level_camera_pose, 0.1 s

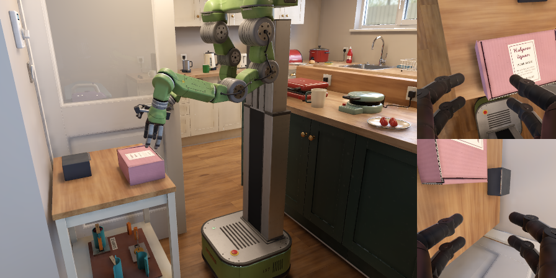R -327 414 1483, -75 54 -38, -48 -84 -25, 62, tips 18 -39 147, 18 39 147, -18 39 147, -18 -39 146. L -241 409 1179, -31 95 9, -24 -17 96, 60, tips 19 38 146, 18 -38 146, -18 -38 146, -18 38 146. Base. Camera 1394, -1 33 94, 100 3 0
R418604621425554462452416475062t500500500i500500500m500500500r500500500 L440602545469595509476483596060t500500500i500500500m500500500r500500500 B500500500

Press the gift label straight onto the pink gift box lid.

done
